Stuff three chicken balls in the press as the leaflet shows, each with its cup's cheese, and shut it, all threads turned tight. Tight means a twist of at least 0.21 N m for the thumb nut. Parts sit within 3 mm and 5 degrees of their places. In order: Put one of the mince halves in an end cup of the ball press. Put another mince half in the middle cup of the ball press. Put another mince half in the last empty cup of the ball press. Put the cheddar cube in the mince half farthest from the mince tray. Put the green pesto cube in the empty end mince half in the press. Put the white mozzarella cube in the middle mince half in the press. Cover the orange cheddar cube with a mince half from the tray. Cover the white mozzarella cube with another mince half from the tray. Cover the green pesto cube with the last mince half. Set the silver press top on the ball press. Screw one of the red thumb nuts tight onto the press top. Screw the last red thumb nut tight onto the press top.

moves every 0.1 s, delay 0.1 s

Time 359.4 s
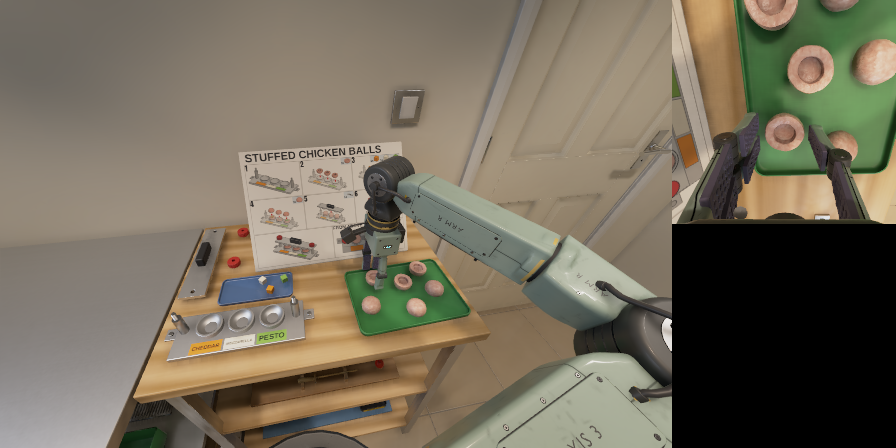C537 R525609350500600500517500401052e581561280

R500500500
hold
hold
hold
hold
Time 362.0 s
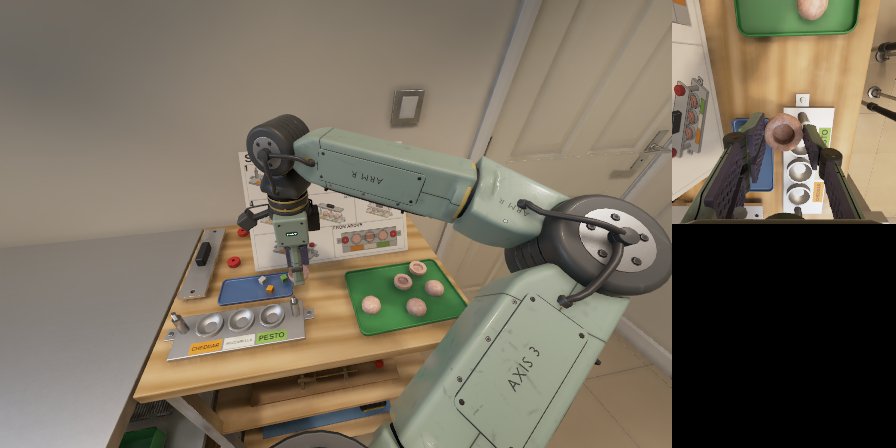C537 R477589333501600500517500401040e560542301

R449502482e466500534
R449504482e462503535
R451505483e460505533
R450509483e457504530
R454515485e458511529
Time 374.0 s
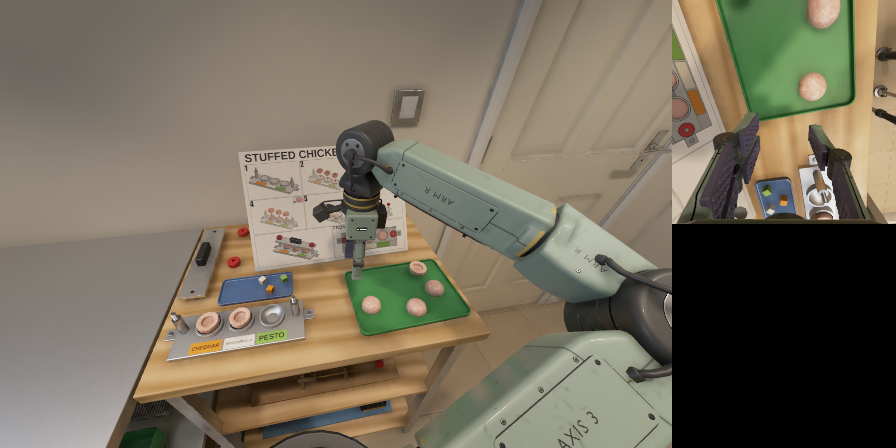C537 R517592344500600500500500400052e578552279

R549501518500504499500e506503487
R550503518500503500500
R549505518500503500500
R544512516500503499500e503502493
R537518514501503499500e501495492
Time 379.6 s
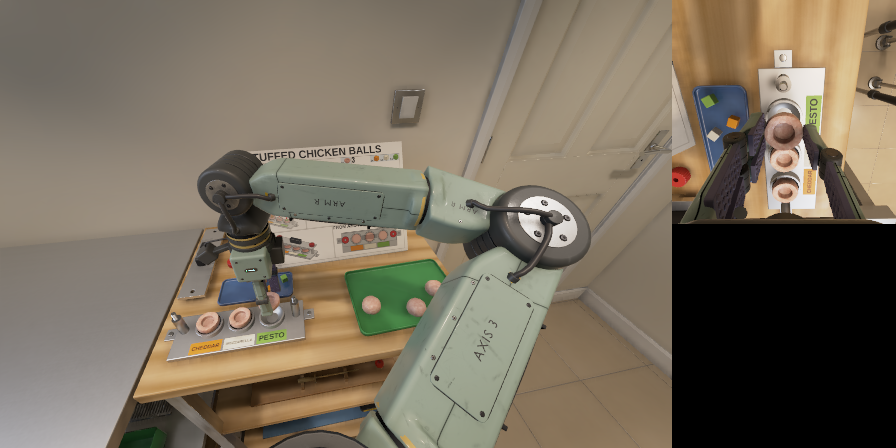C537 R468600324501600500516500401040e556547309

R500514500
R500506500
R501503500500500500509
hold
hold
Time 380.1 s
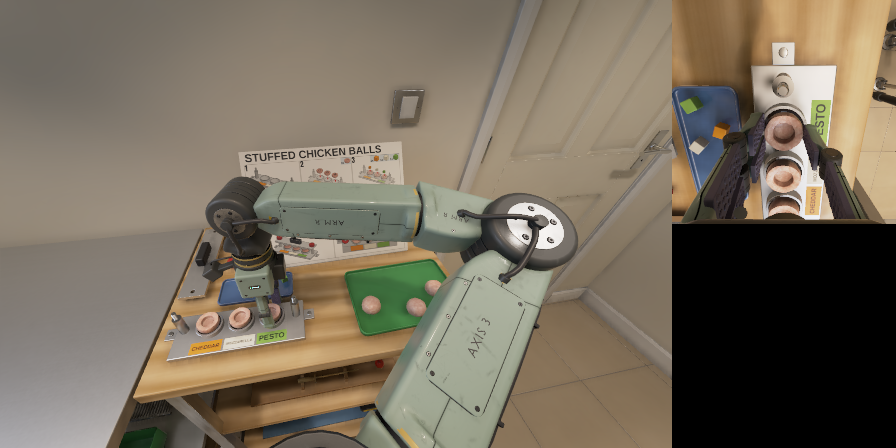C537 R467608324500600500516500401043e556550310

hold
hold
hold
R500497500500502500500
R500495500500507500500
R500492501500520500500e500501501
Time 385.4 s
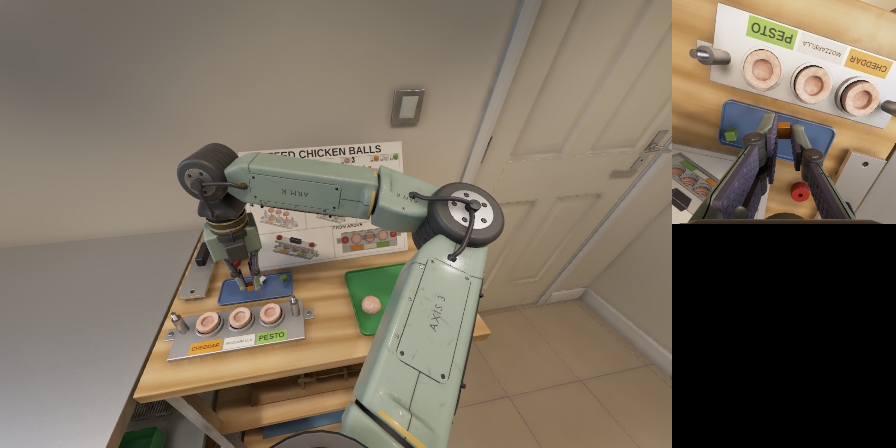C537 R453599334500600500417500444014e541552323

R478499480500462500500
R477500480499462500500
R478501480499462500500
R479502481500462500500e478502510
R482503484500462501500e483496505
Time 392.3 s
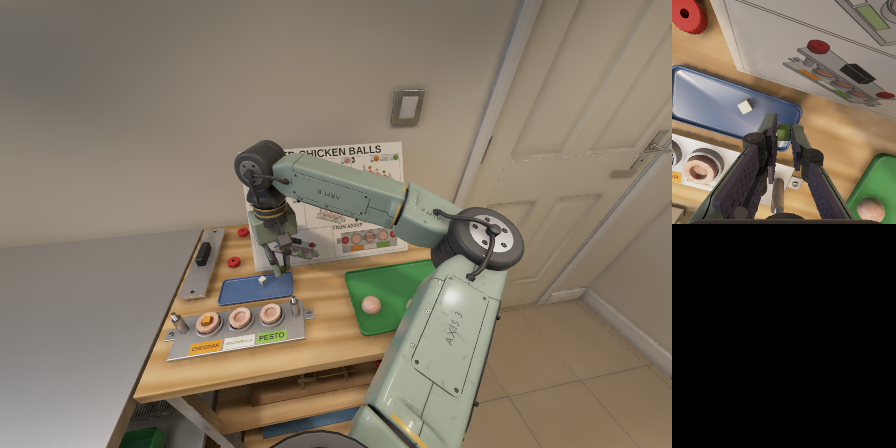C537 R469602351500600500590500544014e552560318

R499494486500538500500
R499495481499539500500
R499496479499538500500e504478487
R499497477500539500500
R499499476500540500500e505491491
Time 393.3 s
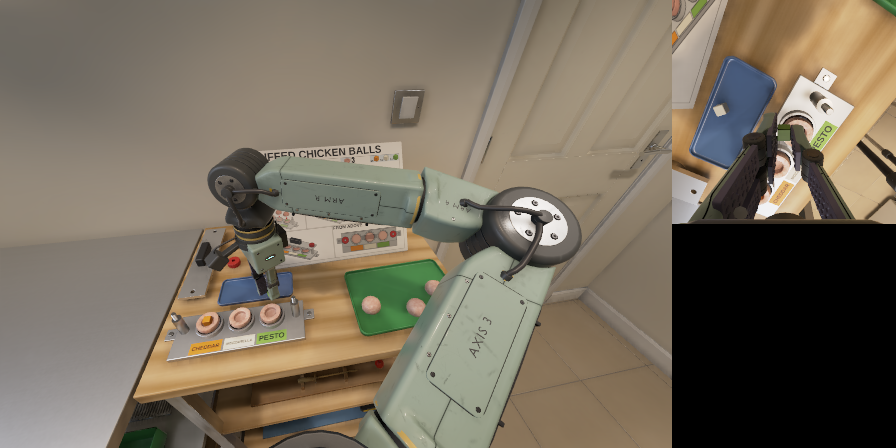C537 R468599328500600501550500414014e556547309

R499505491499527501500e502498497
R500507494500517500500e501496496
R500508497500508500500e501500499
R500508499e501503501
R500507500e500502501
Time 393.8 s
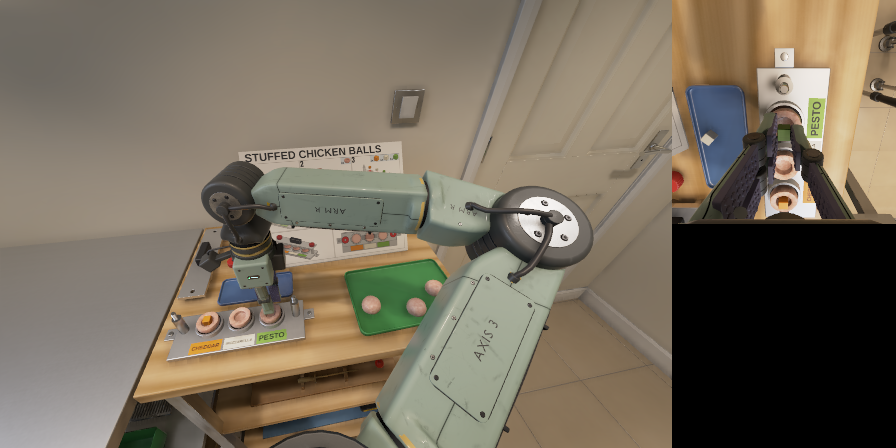C537 R468602325500600500516500401014e556546308

R500506500
R500505501500500500500
R500504501
R500503500
R500502499500500500509
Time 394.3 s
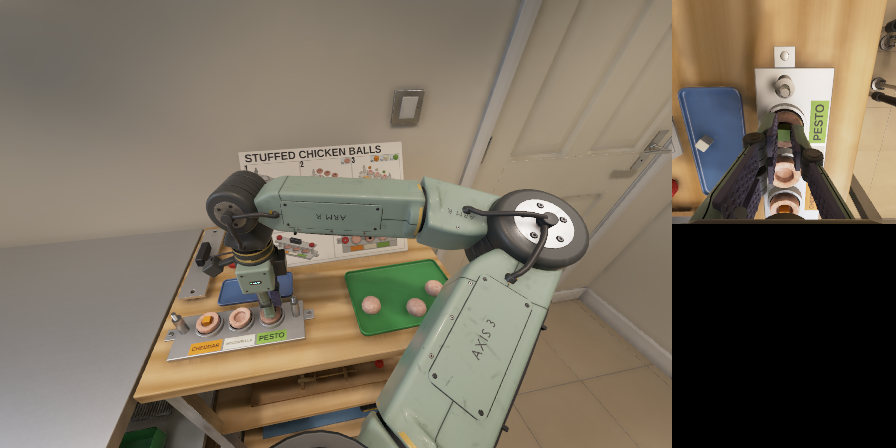C537 R468605325500600500516500401014e557547309

hold
hold
hold
hold
hold
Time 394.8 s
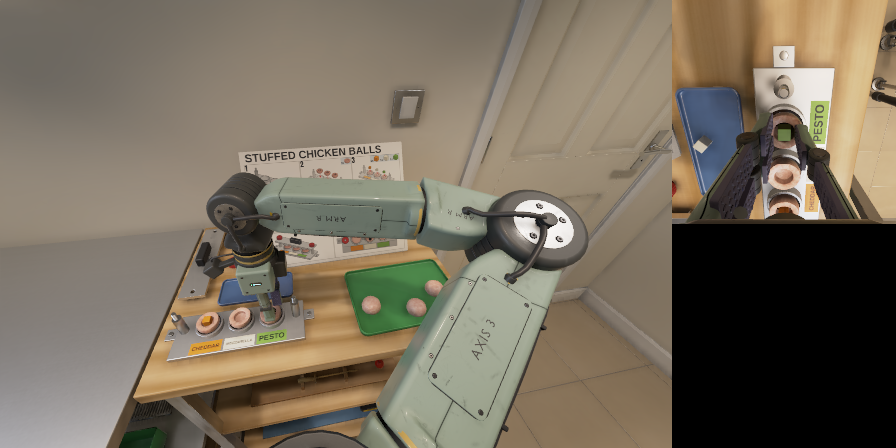C537 R468606325500600500516500401023e557548309

R500498500500502500500e500504502
R500496500500507500500e500507504
R499494501500519500500e499503503
R499493503500530500503e498495499
R498493505500536500500e497499502
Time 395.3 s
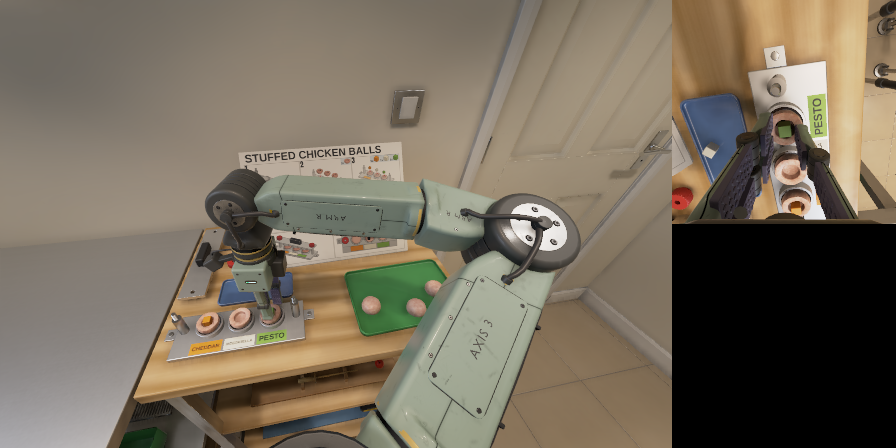C537 R467604325500600500490500401023e556549309

R496495508500537500500e495496502
R495497512500536500500e493498505
R494497515500536500500e491501508
R492498517500537500500e490498508
R491499518500536500500e489502510
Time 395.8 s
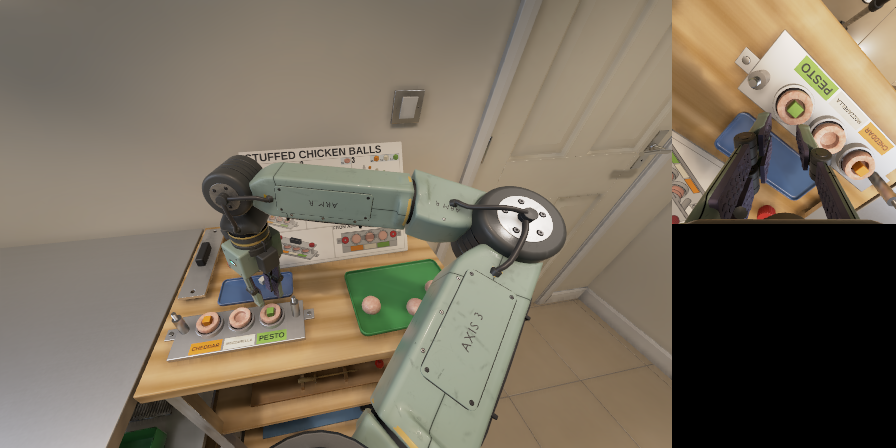C537 R465602331500600500434500425026e554548312

R491500519500536500500e489500509
R491500520500537500500e489502510
R491500520500537500500e489504510
R491501519500537500500e488498507
R492501518501537500500e489500507
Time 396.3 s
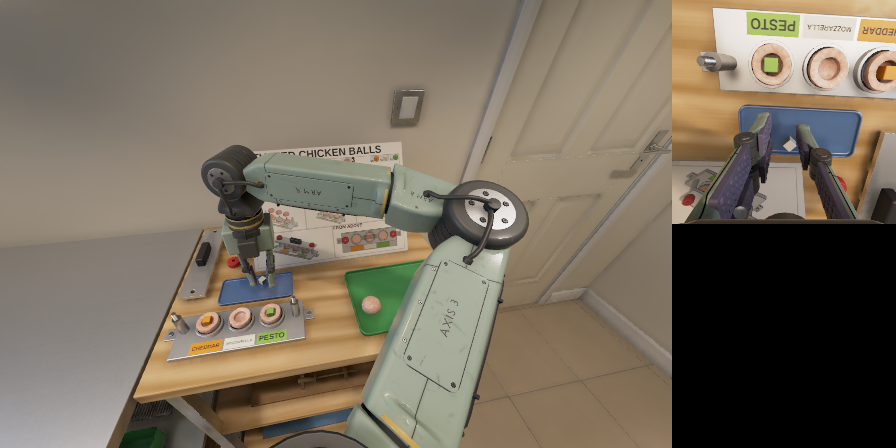C537 R460601341500600499401500485026e547549317

R493501516501536500500e491505508
R494503513500536500500e492500505
R495503510500535500500e493492501
R497503506501526500500e496494500
R498503503501515500500e498504503
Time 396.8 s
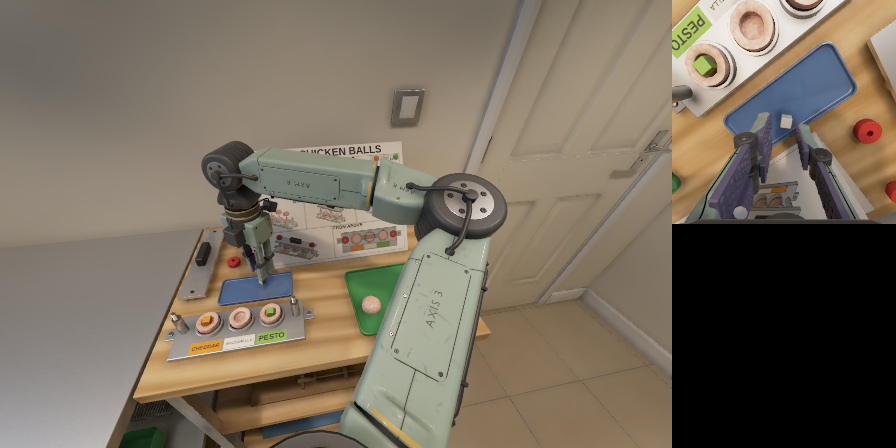C537 R457603349500600500415500552026e542547320

R500502502500507500500
R500501501
R500500500
hold
R500501500
R500507500
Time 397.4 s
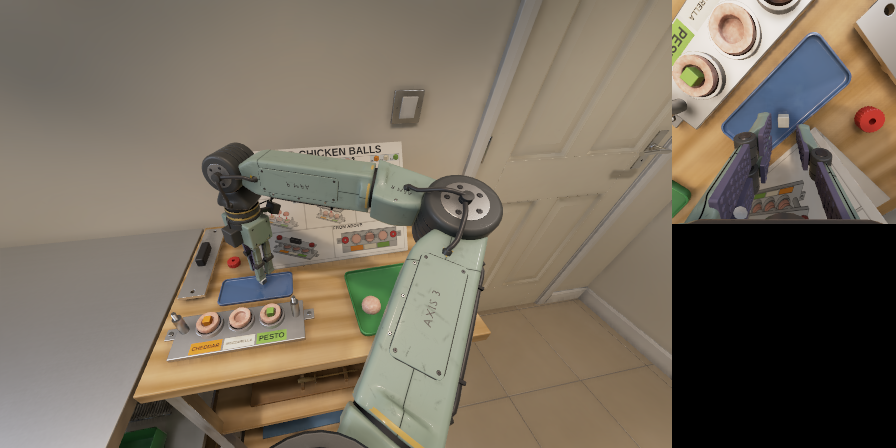C537 R456603349500600500418500557026e542549321

R500513499
R500515499
R500514499
R500510500
hold
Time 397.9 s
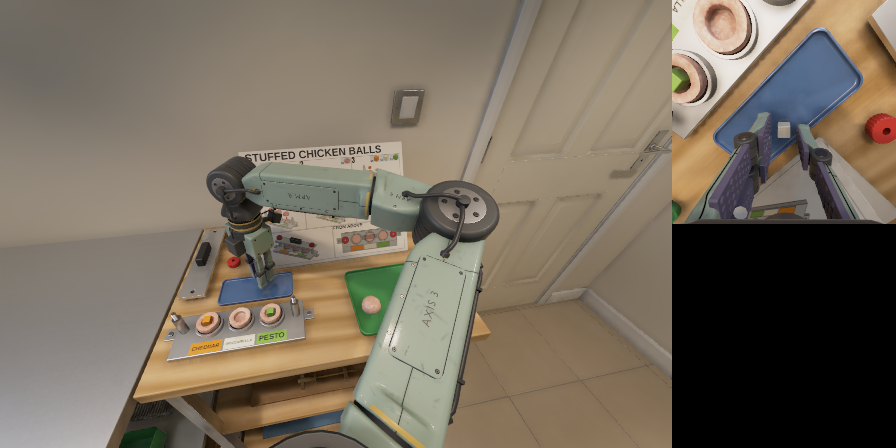C537 R456610349500600500418500557026e542551321

R500501500
R500500500500500500486
hold
hold
hold
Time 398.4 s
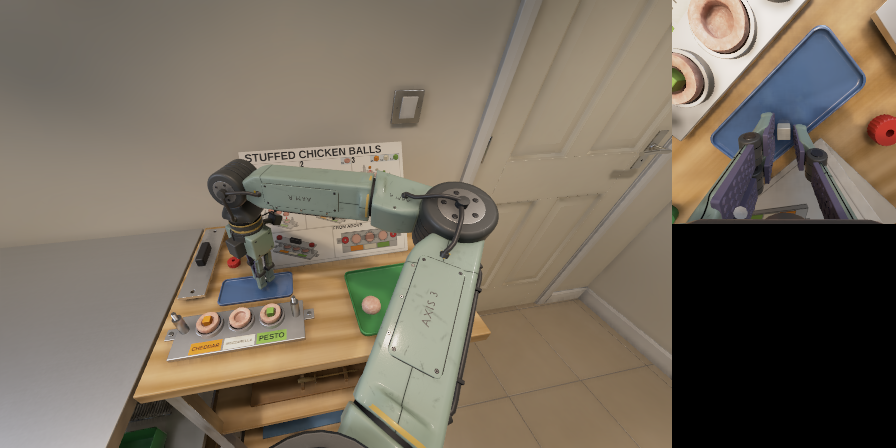C537 R456611349500600500418500557014e542552321

R500499500
R500493500
R500486500
R500483500
R500484500
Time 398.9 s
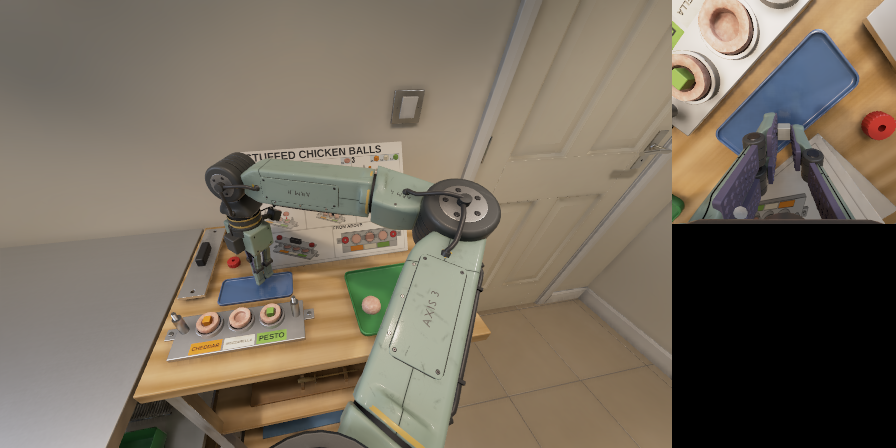C537 R456606349500600500418500557014e542549321

R500490500
hold
hold
hold
R500498499500492500500
R500496498500482500500
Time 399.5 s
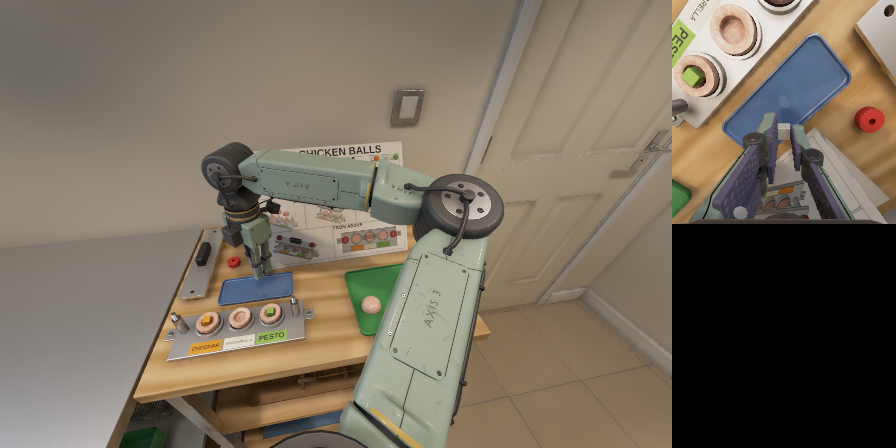C537 R456603349500600500418500557014e542548320

R499494496500472500500
R498494493500464500500e501512505
R498494488500461500500e501513505
R498495484500461500500e501512504
R497496481500460500500
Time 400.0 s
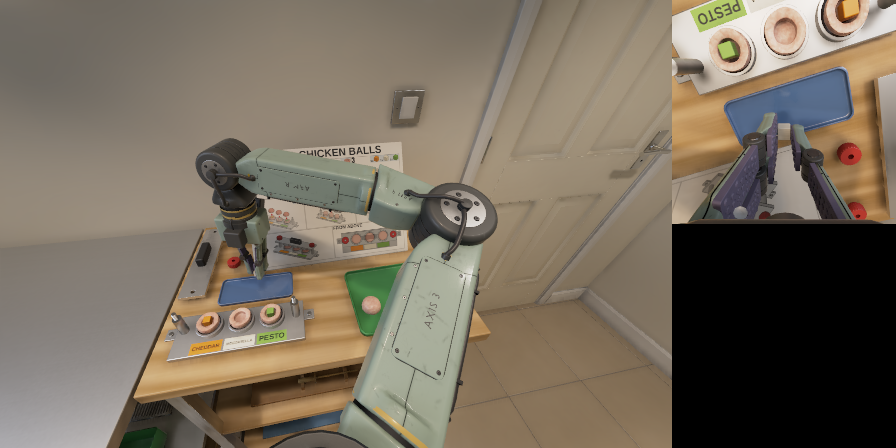C537 R456600345500600500400500499014e542554322

R497497478500460500500
R497498478500461500500e500504501
R496499478500460500500e500497499
R496500478499460500500e499498500
R497501478499460500500e498503502
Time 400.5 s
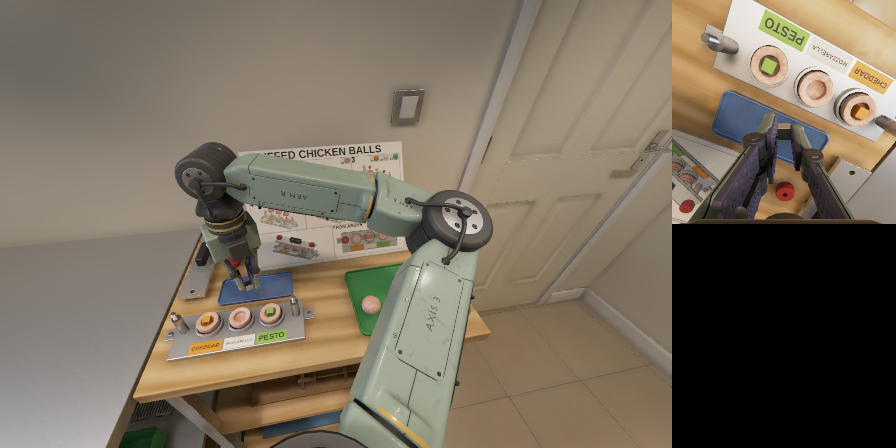C537 R454599333500600501428500431014e542555323

R497501479500460500500e499498500
R497502482500461500500e498500501
R498503485500461500500e498503502
R499504489499463500500e500499500
R499505494499472500500
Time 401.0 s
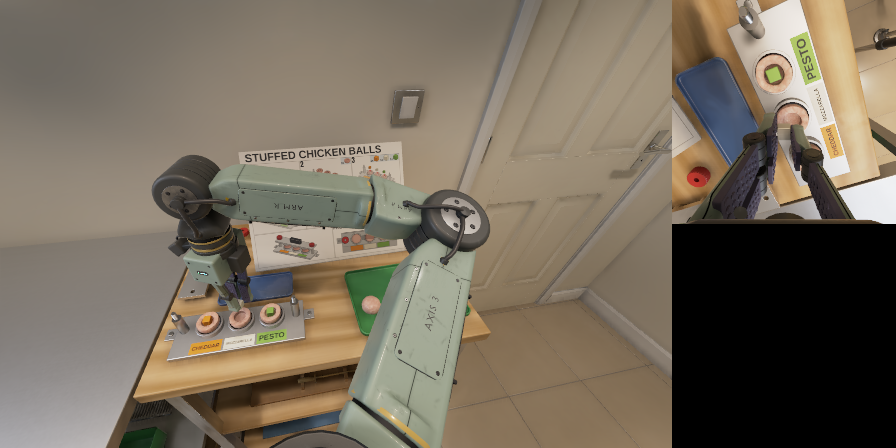C537 R453600323500600500494500400014e541556323

R500508497500484500500
R500509499500493500500
R500507500500498500500
R500505500
R500505500
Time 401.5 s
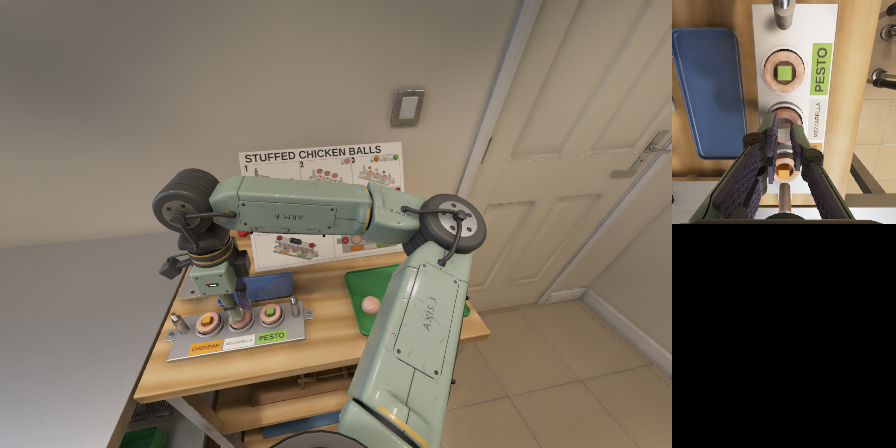C537 R452604322500600500516500401014e541559324

R500505500
R500504500
R500503500
R500502500500500500509
hold
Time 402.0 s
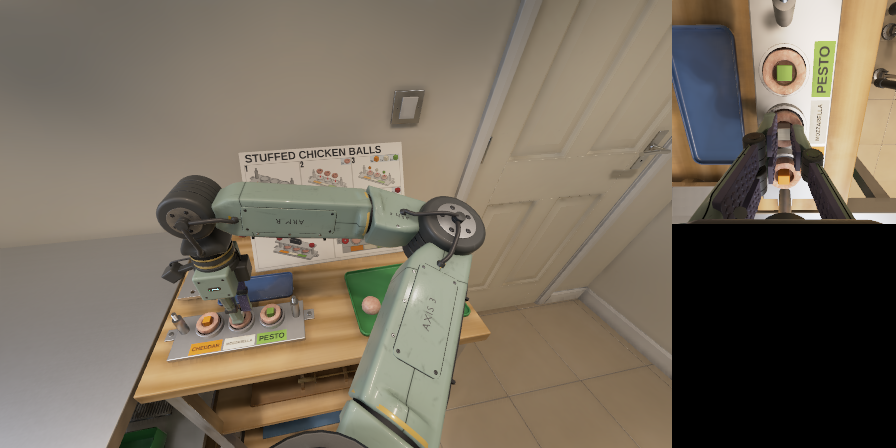C537 R452606322500600500516500401014e542559325

hold
hold
hold
hold
R502493500
R506486501500500500528
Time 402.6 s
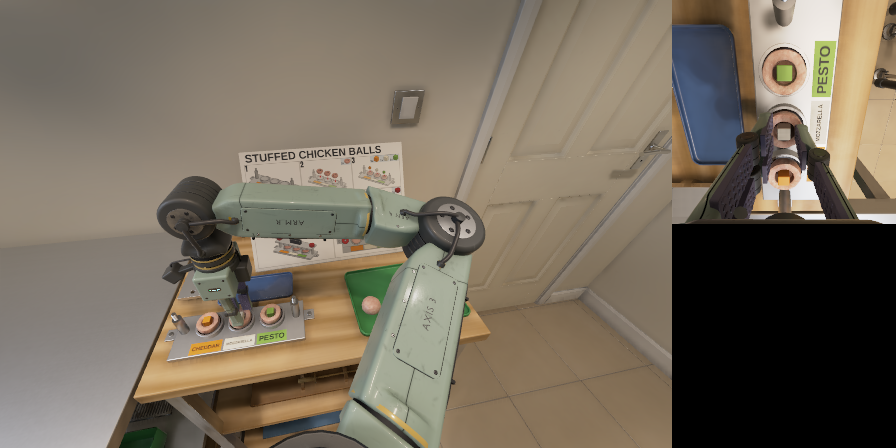C537 R452606322500600500516500401023e542559325

R520485503
R534488505e532493476
R544492506e541491466
R548494507e542497463
R550497507e540496458
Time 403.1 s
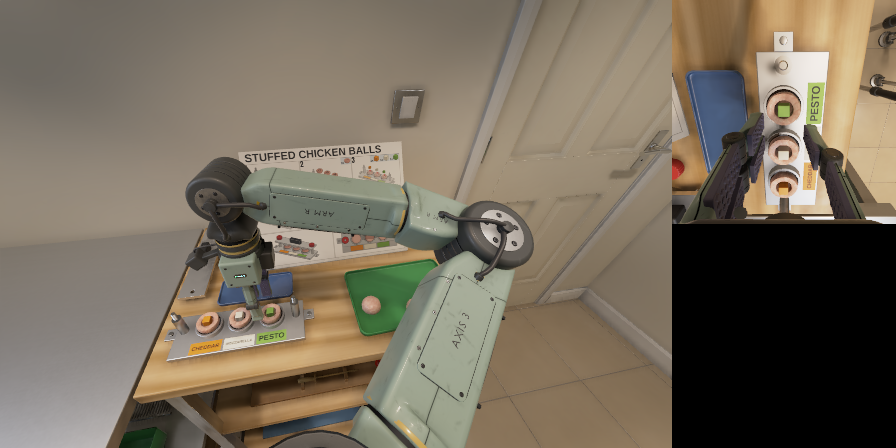C537 R468599324500600500516500401050e559556311

R552499507e538499456
R551499507e532499456
R550500508e528498455
R550501508e525503457
R550501507e520499457
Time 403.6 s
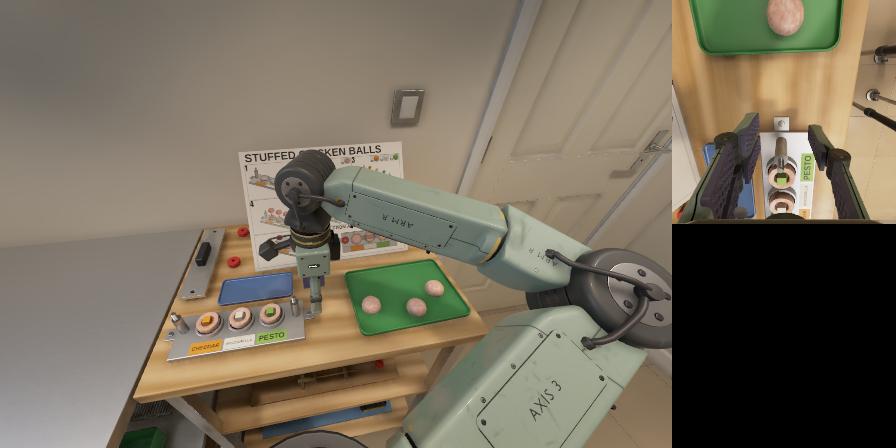C537 R496599328499600500516500401051e577557286

R549503507e517500459
R547506507e513499462
R535509506e507495471
R522509503e504497482
R510505502e502499492
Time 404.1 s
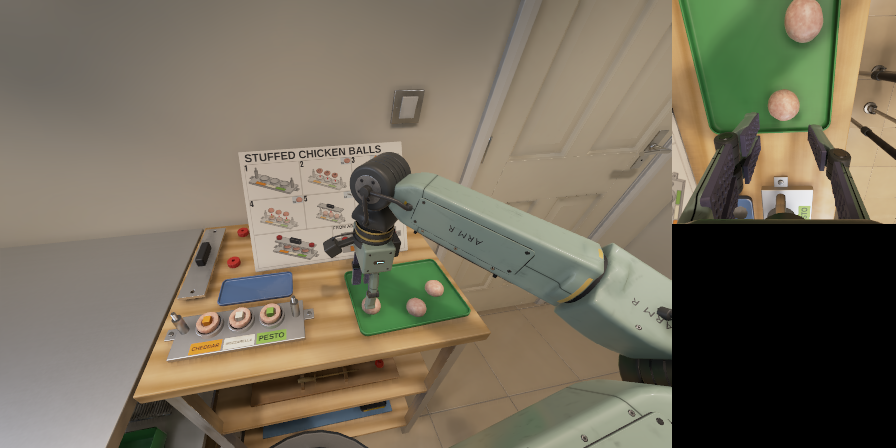C537 R519602332500600500516500401051e583556268

R503502501
hold
hold
R500508500
R500517501
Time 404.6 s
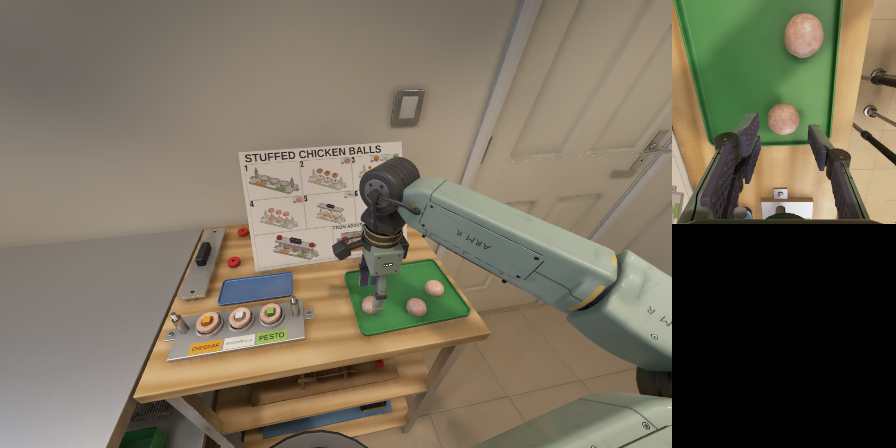C537 R521603332500600500516500401051e583557268

R500521501
R500519500
R500513499
R500506500
hold
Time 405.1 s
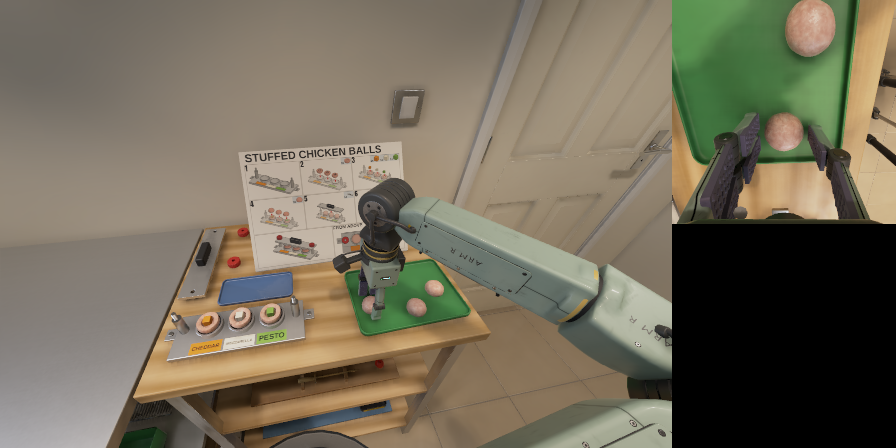C537 R521612332500600500516500401051e584560268

hold
R500500500500500500488
hold
hold
hold
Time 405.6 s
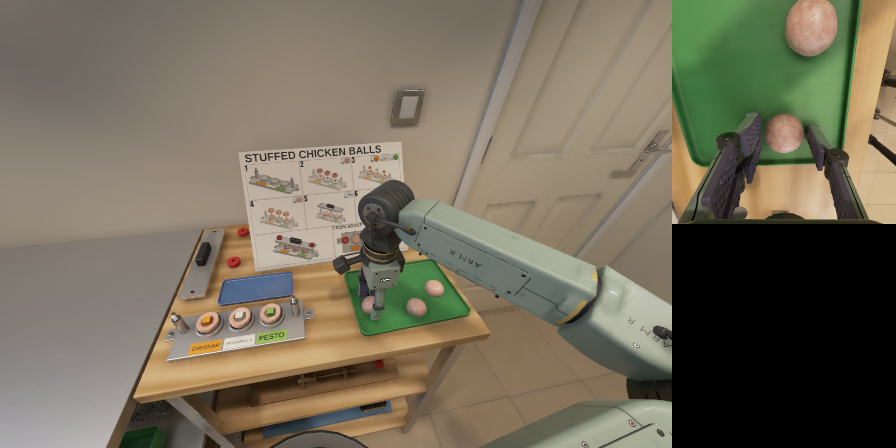C537 R521612332500600500516500401041e584560268

R500498500
R500492500
R500486500
R500483500
R500484500
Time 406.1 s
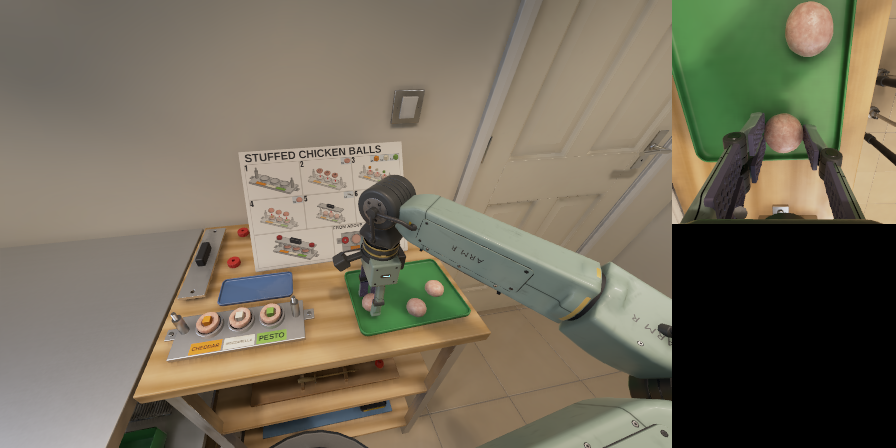C537 R521608332500600500516500401040e584558268

R500490500
hold
hold
hold
R497491500
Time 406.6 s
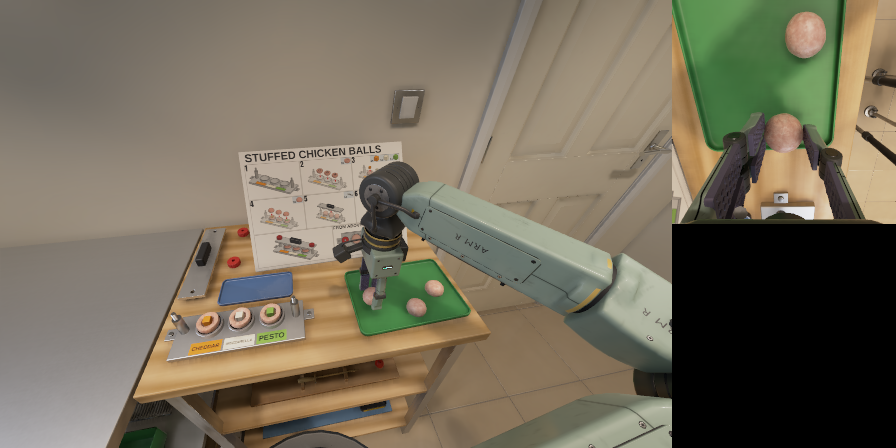C537 R521604332500600500516500401040e583557268

R491480499
R477474496
R462475494
R452480493
R448487492
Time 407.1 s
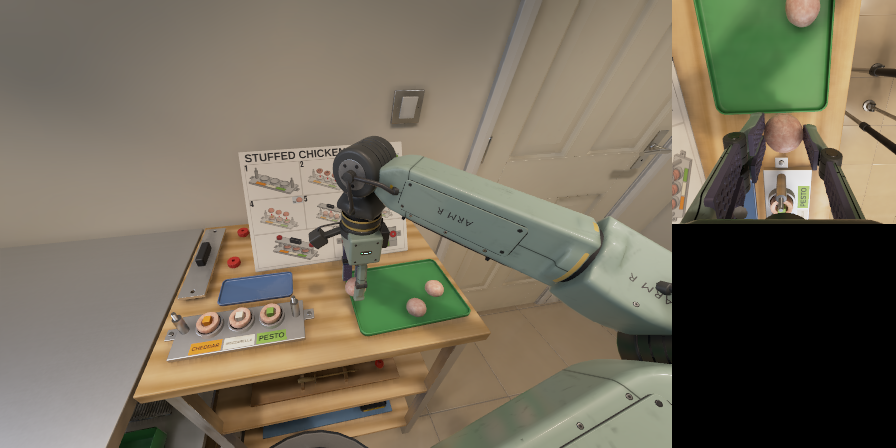C537 R506593330500600500516500401040e577547277

R446492492e478485536
R445495492e475495544
R446498492e472504550
R444500491e466502549
R445501492e462503547
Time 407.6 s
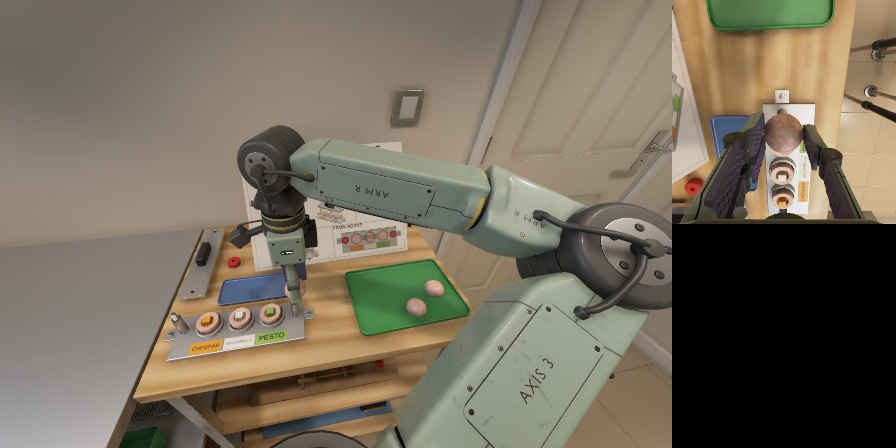C537 R479590326501600500516500401040e565543296

R444502492e457501544
R445505492e453506543
R447507492e453503535
R447511492e451508533
R453516493e454514529
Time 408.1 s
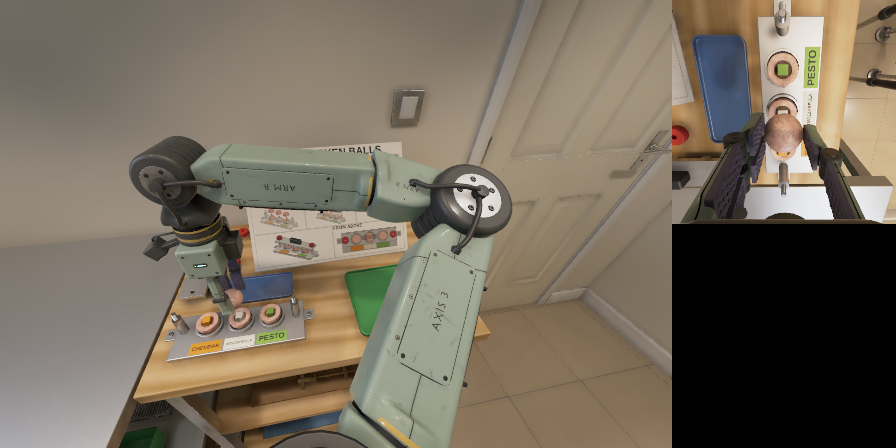C537 R446593321501600500516500401040e535545322

R468523495e469513519
R483526498e485511510
R494521499
R499515500
R501507501
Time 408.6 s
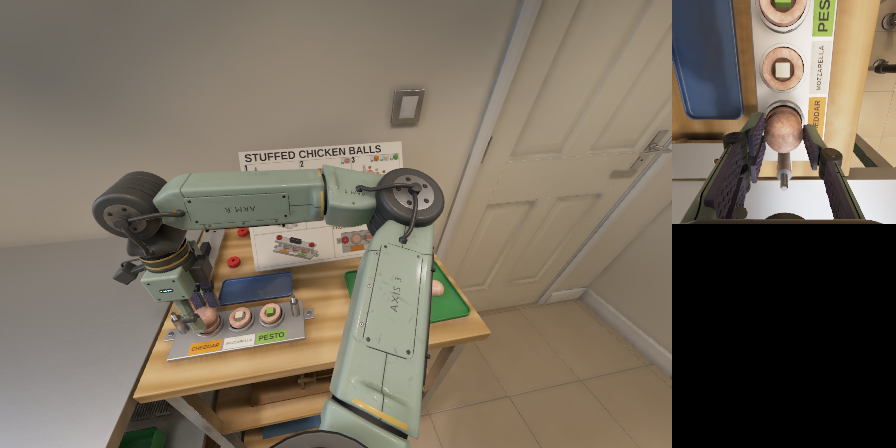C537 R437604319500600500516500401040e526550328

R501503501500500500509
hold
hold
hold
hold
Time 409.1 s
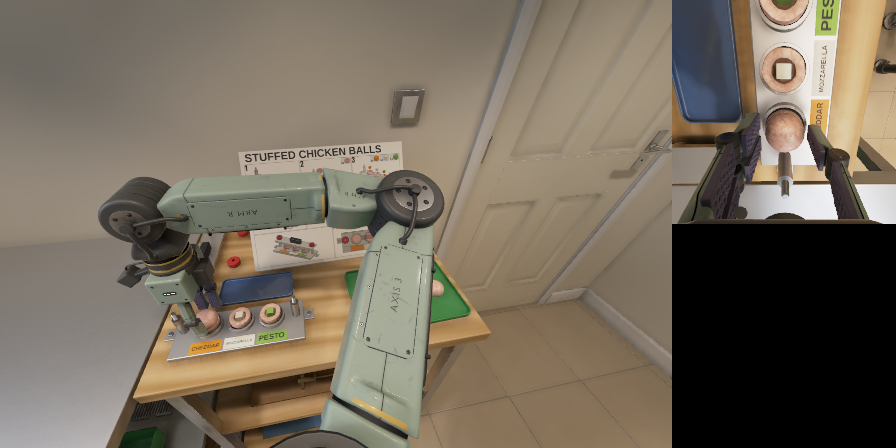C537 R437605319500600500516500401049e526551329

hold
R500491500
R502483500
R512482502
R524487505500500500503
R538491508
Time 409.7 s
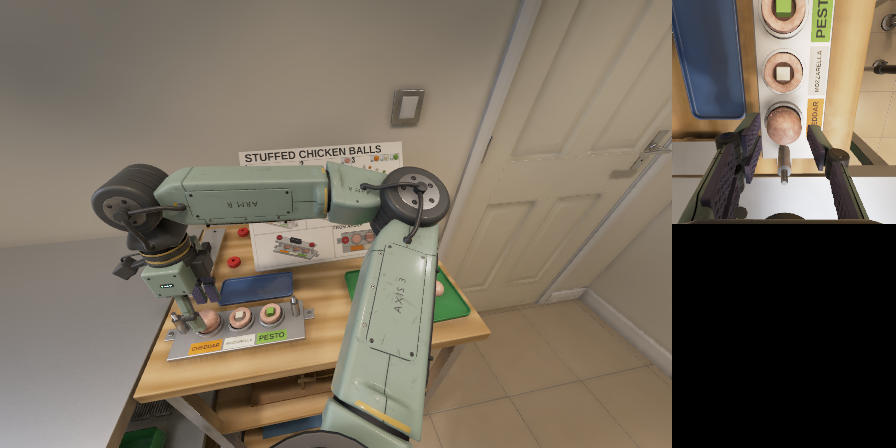C537 R441599320500600500516500401049e532549326

R547494509
R552496510
R553498511
R553500511e545508467
R552500510e543501461
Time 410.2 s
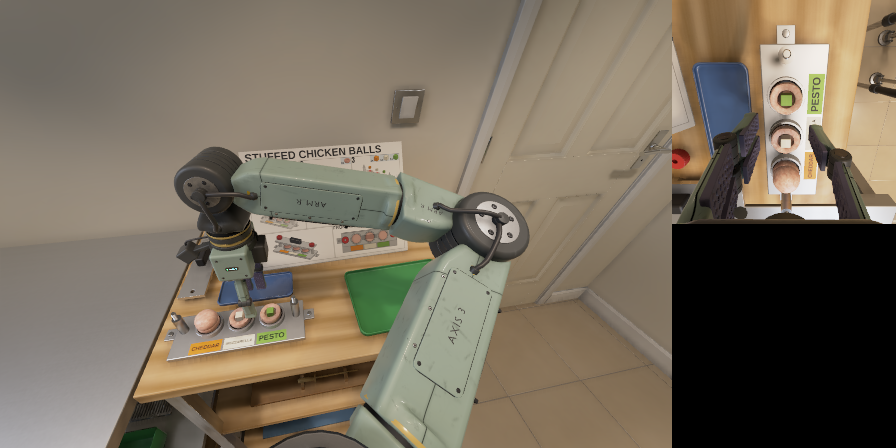C537 R466596325499600500516500401052e557555312

R552500510e539503460
R552500511e535498456
R553500511e531498455
R552499510e525493454
R552500510e521498458
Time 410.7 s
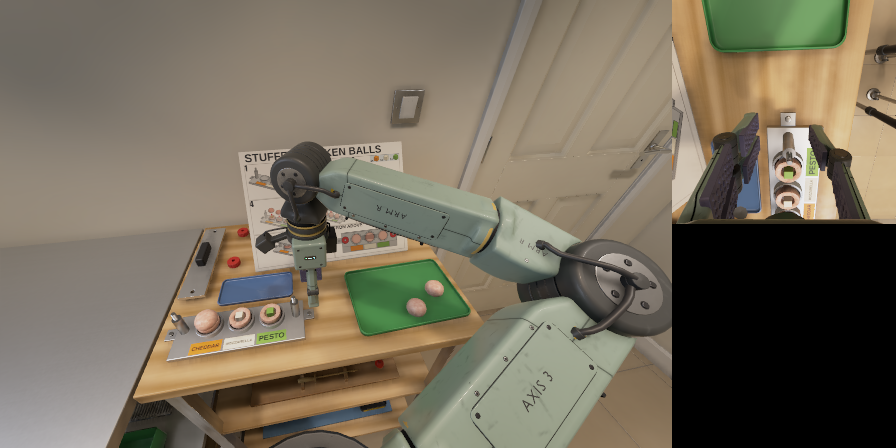C537 R495597331499600500516500401052e575554288

R551500510e517498461
R551500511e513497463
R552500511e511502468
R551501510e510506473
R552502510e506496472
